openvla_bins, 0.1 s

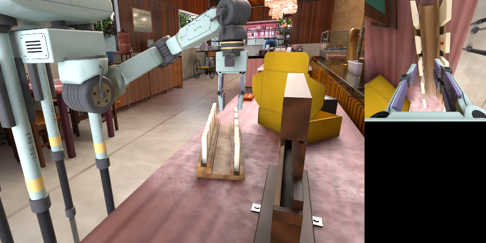R 144 -54 704, 4 96 29, -96 -5 28, 38. Base. Camera 1116, -4 -95 -30

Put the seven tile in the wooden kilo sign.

133 133 134 128 124 127 82 128 128 128
